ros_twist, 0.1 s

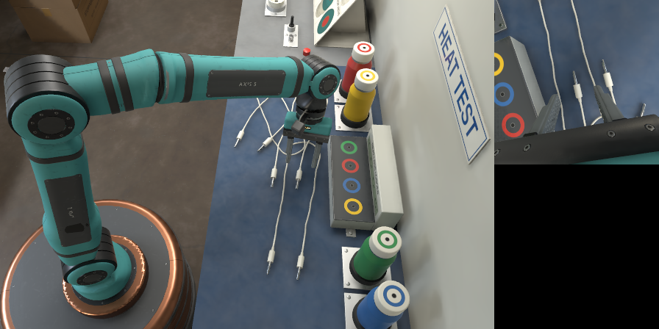R 624 252 69, -3 -39 -92, -100 8 0, 55. Camera 581 -338 906, -9 55 -83, 99 15 -1

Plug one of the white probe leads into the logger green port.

twist: {linear: {x: -0.005, y: -0.002, z: 0.004}, angular: {x: 0.00, y: 0.00, z: 0.00}}
gripper: {position: 0.055}
